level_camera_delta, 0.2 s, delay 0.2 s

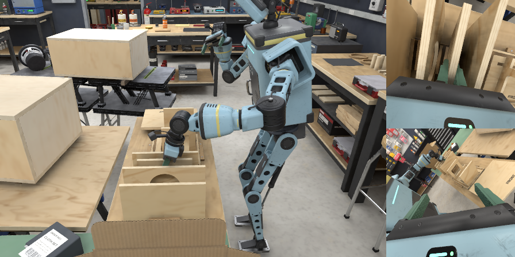R 104 390 1708, -28 38 -88, -78 45 44, 110. L -112 667 934, -34 94 -1, -4 0 100, 12. Base. Camera 1606, 0 47 88, 100 0 0

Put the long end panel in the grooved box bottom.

L500449500500500500488 B500500500
